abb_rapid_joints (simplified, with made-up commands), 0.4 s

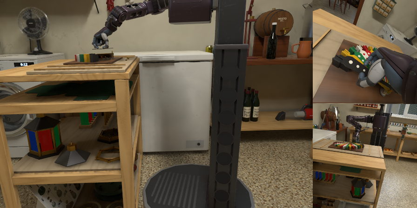R joints 85 52 -101 115 45 -57 87, 520 -134 911, 2 21 -98, 100 -8 1, 15, tips 14 16 91, 15 50 92, 5 37 58, -9 34 51, -18 34 47. Torso joints 654. Base. Camera -64 952 944, 25 -93 -27, -97 -25 -2
MoveAbsJ [85.4,52.3,-101.3,114.7,44.6,-57.2,86.7], v10, fine, tool0;
g_MoveTo 14.9;
Set_thumb [13.8,16.0,90.9];
Set_index [15.0,49.8,92.3];
Set_middle [5.0,37.1,58.0];
Set_ring [-8.7,34.4,51.4];
Set_little [-17.7,33.8,46.6];
Set_torso [653.8];
Set_base [0.0,0.0,0.0];

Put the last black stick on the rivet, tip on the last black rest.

MoveAbsJ [85.7,52.2,-102.2,114.5,44.2,-56.8,87.6], v10, fine, tool0;
g_MoveTo 12.5;
Set_thumb [13.6,16.4,90.2];
Set_index [15.2,47.6,91.1];
Set_middle [4.9,37.2,58.0];
Set_ring [-8.9,34.6,51.1];
Set_little [-17.2,33.8,46.6];
Set_torso [653.0];
Set_base [0.0,-0.2,0.0];
